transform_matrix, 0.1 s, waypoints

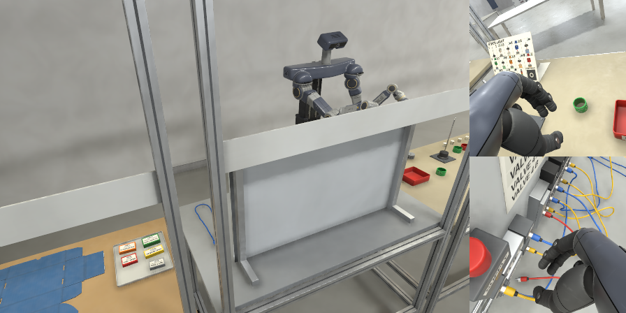R 706 -235 1141, 31 25 -92, 0 -97 -26, 23, tips 15 28 124, 24 66 126, 6 66 125, -10 40 66, -22 39 59. L 412 454 1102, 32 -8 -94, -78 -60 -21, 27, tips 15 -26 124, 23 -68 125, 6 -68 126, -10 -41 66, -22 -39 60. Base. Camera 1747 -1382 1917, -82 33 -48, 40 92 -5
right matrix: 0.950 -0.001 0.311 0.706 -0.082 -0.965 0.247 -0.235 0.300 -0.261 -0.918 1.141; gripper: 0.023; thumb: 0.015 0.028 0.124; index: 0.024 0.066 0.126; middle: 0.006 0.066 0.125; ring: -0.010 0.040 0.066; little: -0.022 0.039 0.059
left matrix: 0.546 -0.775 0.318 0.412 -0.798 -0.597 -0.084 0.454 0.255 -0.208 -0.944 1.102; gripper: 0.027; thumb: 0.015 -0.026 0.124; index: 0.023 -0.068 0.125; middle: 0.006 -0.068 0.126; ring: -0.010 -0.041 0.066; little: -0.022 -0.039 0.060
base: 0.000 0.000 0.000

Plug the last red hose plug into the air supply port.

right matrix: 0.951 0.101 0.291 0.651 0.003 -0.948 0.319 -0.274 0.308 -0.303 -0.902 1.080; gripper: 0.024; index: 0.023 0.066 0.125; ring: -0.010 0.040 0.065; little: -0.021 0.039 0.059
left matrix: 0.546 -0.775 0.318 0.412 -0.798 -0.597 -0.084 0.453 0.255 -0.208 -0.944 1.102
